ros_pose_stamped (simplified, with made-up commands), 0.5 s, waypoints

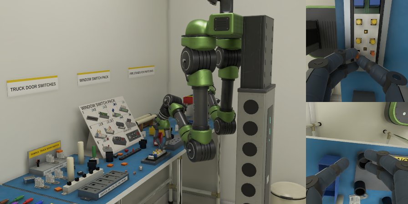R 300 -519 95, 0 1 -100, -21 98 1, 24, tips 0 -21 146, 12 20 147, -12 20 147. L 338 49 51, -9 8 -99, 99 -7 -9, 0, tips 0 8 145, 12 -7 147, -12 -4 145. Base. Camera -423 1545 545, 47 -87 -16, -88 -48 -1
right_pose: {position: {x: 0.2999, y: -0.5190, z: 0.0946}, orientation: {x: -0.107, y: 0.994, z: 0.003, w: 0.000}}
right_gripper: {position: 0.0239}
right_thumb: {thumb_x: 0.0000, thumb_y: -0.0210, thumb_z: 0.1458}
right_index: {index_x: 0.0115, index_y: 0.0199, index_z: 0.1467}
right_middle: {middle_x: -0.0115, middle_y: 0.0202, middle_z: 0.1469}
left_pose: {position: {x: 0.3385, y: 0.0492, z: 0.0506}, orientation: {x: -0.731, y: -0.680, z: 0.004, w: 0.060}}
left_gripper: {position: 0.0000}
left_thumb: {thumb_x: 0.0000, thumb_y: 0.0077, thumb_z: 0.1453}
left_index: {index_x: 0.0115, index_y: -0.0074, index_z: 0.1468}
left_middle: {middle_x: -0.0115, middle_y: -0.0036, middle_z: 0.1453}
base: {forward: 0.0000, left: 0.0000, turn_left: 0.000}

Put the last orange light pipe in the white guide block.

right_pose: {position: {x: 0.2997, y: -0.5192, z: 0.0946}, orientation: {x: -0.107, y: 0.994, z: 0.003, w: 0.001}}
right_gripper: {position: 0.0240}
right_thumb: {thumb_x: 0.0000, thumb_y: -0.0210, thumb_z: 0.1457}
right_index: {index_x: 0.0115, index_y: 0.0195, index_z: 0.1470}
right_middle: {middle_x: -0.0115, middle_y: 0.0203, middle_z: 0.1469}
left_pose: {position: {x: 0.3383, y: 0.0490, z: 0.0449}, orientation: {x: -0.730, y: -0.680, z: 0.004, w: 0.060}}
left_thumb: {thumb_x: 0.0000, thumb_y: 0.0044, thumb_z: 0.1441}
left_index: {index_x: 0.0115, index_y: -0.0007, index_z: 0.1440}
left_middle: {middle_x: -0.0115, middle_y: -0.0027, middle_z: 0.1450}
base: {forward: 0.0000, left: 0.0001, turn_left: 0.000}
